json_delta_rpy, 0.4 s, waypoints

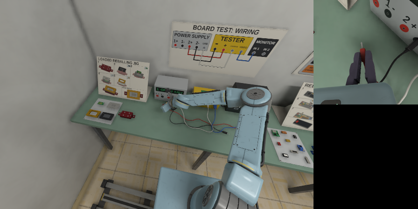R 593 254 73, 38 55 -74, 82 -57 0, 10. Base. Camera 16 200 748, 64 13 -76, 20 -98 0

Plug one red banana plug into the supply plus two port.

{"arm": {"position": {"x": 9.3, "y": -4.2, "z": 3.9}, "rotation": {"roll": 0.2, "pitch": -0.3, "yaw": -16.8}, "grip": 0.00}, "base": {"forward": 0.0, "left": -0.2, "turn_left": 0.0}}
